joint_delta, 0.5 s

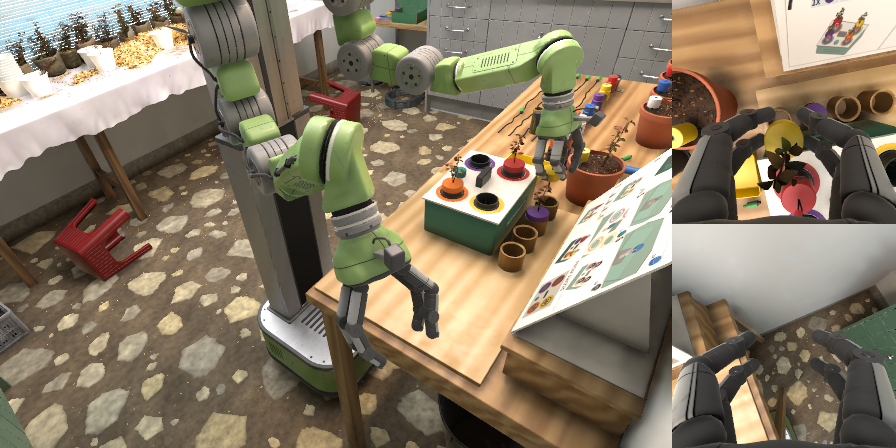R joints 23 5 60 61 143 113 -127, 624 -427 251, 50 -21 -84, -39 -92 0, 61, tips 19 -39 146, 18 39 147, -18 39 146, -18 -39 147. L joints 4 7 65 36 146 115 -144, 639 218 155, 26 -6 -97, -22 -98 0, 22, tips 19 21 145, 18 -17 144, -18 -29 146, -18 30 147. Torso joints 734. Base. Camera 803 -691 707, -55 55 -63, 77 63 -11

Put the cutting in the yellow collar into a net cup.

R500501499500500500500501t500500500i500500500m500500500r500500500 L363361655575384638550499t500500500i500501500m500513497r500487497 B500500500
